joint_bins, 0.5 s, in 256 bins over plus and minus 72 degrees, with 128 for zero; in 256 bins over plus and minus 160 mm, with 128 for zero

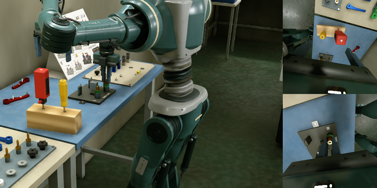R joints 88 20 -114 111 -101 68 -7, 350 -41 62, 0 0 -100, -98 -18 0, 14. L joints 122 84 -106 130 -77 100 -32, 311 330 274, 0 0 -100, 98 18 0, 110. Torso joints 486. Base. Camera -678 1374 734, 47 -79 -39, -85 -53 4

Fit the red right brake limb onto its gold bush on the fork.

129 128 128 128 129 128 128 66 127 127 128 127 128 127 128 255 128 128 128 128
